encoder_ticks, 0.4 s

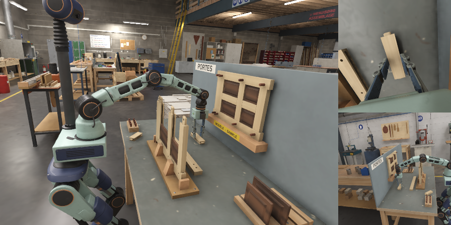R joints -17 65 -17 49 17 68 93, 692 121 42, -1 1 -100, 100 0 -1, 39. Torso joints 324. Base. Camera 122 -961 564, 30 91 -30, 95 -30 4
1856,2784,1860,2606,2236,2825,3109,39,324,0,0,2048

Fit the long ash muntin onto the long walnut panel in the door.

1856,2765,1857,2596,2233,2854,3112,29,324,0,0,2048
